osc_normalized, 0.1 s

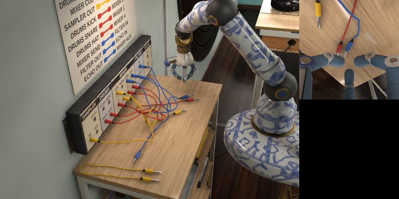R 469 -192 107, -1 0 -100, 39 -92 -1, 20, tips 0 -18 133, 16 9 133, -15 9 133. Base. Camera 90 1079 896, 33 -76 -56, -93 -37 -5

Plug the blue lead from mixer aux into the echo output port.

[0.000, 0.000, 0.000, -0.003, 0.001, -0.004, 0.72, 0.000, 0.000, 0.000, 0.000, 0.000, 0.000, 0.000, 0.000, 0.000, 0.000, 0.000, 0.000]
